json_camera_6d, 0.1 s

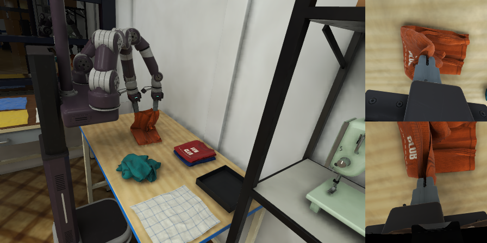R -300 -73 1378, 6 85 52, 51 42 -75, 3. L -183 -85 1429, -11 90 42, 32 43 -84, 2. Base. Camera 711, 11 -91 -41
{"right": {"position": [-0.300, -0.073, 1.378], "rotation": [0.857, -0.311, 0.411, 0.511, 0.418, -0.751], "gripper": 0.003}, "left": {"position": [-0.183, -0.085, 1.429], "rotation": [0.941, -0.045, 0.334, 0.320, 0.430, -0.844], "gripper": 0.002}, "base": [0.000, 0.000, 0.000]}

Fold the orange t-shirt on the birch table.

{"right": {"position": [-0.301, -0.074, 1.379], "rotation": [0.857, -0.310, 0.411, 0.511, 0.415, -0.753], "gripper": 0.000}, "left": {"position": [-0.184, -0.085, 1.431], "rotation": [0.941, -0.046, 0.334, 0.321, 0.427, -0.846], "gripper": 0.001}, "base": [-0.004, -0.024, -0.001]}
